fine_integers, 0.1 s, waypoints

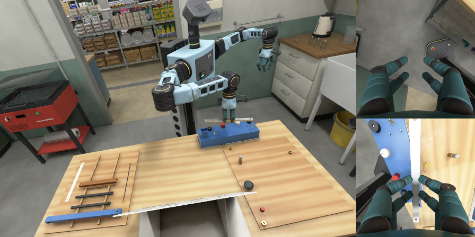R 373 -205 181, 0 -1 -100, 52 -86 1, 10, tips 19 -13 130, 19 13 131, -19 13 131, -19 -13 131. L 362 340 234, 0 0 -100, -26 -96 0, 29, tips 19 23 131, 19 -23 131, -19 -22 131, -19 22 131. Base. Camera 700 -891 770, -57 57 -60, 77 62 -14
37350,-20532,18109,30138,8382,-58,958,1857,-1282,13017,1857,1296,13053,-1857,1299,13059,-1857,-1276,13056,36227,34027,23420,31136,-4160,-17,2943,1900,2296,13132,1857,-2268,13136,-1857,-2249,13095,-1857,2225,13125,0,0,0

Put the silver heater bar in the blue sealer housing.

37806,-16314,15109,29170,11515,-23,0,1857,536,12203,1857,-1664,11365,-1857,-1684,11326,-1857,1699,11321,36259,33968,23497,31131,-4157,-15,2943,1901,2291,13135,1857,-2303,13139,-1857,-2258,13089,-1857,2173,13117,4,-30,16
